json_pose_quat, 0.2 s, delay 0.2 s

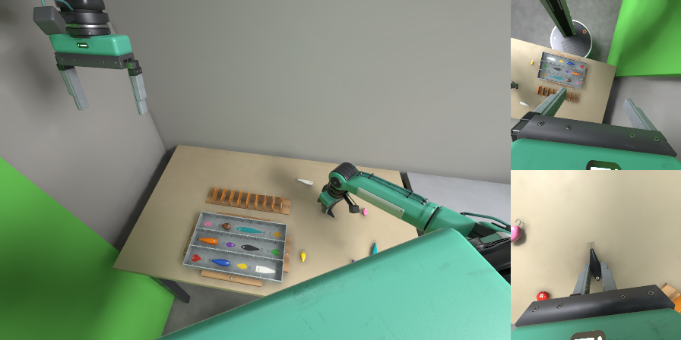R 467 -441 854, 0 1 -100, -23 97 1, 20. L 583 115 1380, -24 14 -96, 41 91 3, 110. Base. Head -19 50. Camera 128 -27 1648, 60 -21 -77, -32 -95 0
{"right": {"position": [0.467, -0.441, 0.854], "rotation": [0.000, 0.115, -0.993, -0.004], "gripper": 0.020}, "left": {"position": [0.583, 0.115, 1.380], "rotation": [0.135, -0.205, -0.969, -0.042], "gripper": 0.110}, "base": [0.000, 0.000, 0.000], "head": [-0.330, 0.880]}

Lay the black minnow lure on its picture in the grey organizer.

{"right": {"position": [0.467, -0.441, 0.866], "gripper": 0.018}}
